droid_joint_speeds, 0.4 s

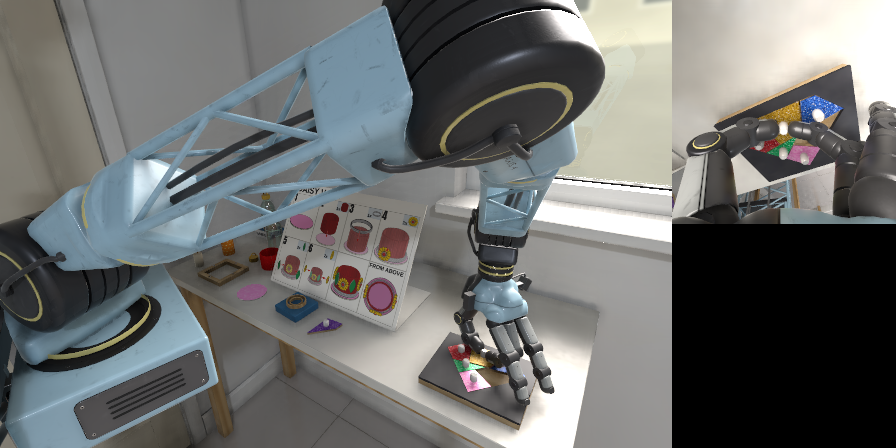R joints 58 64 55 105 112 -58 -48, 653 -215 783, -8 -4 -100, -19 -98 5, 10, tips 0 -18 158, 30 113 166, 0 15 160, -30 113 166. Torso joints 489. Camera 102 -534 1326, 52 76 -38, 81 -58 -6

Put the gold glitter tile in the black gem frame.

[0.00, 0.00, 0.00, 0.00, 0.00, 0.00, 0.00, 0.96, 0.000, 0.000, 0.000, 0.000, 0.000, 0.000, 0.000, 0.000, 0.000, 0.000, 0.000, 0.000, 0.000]
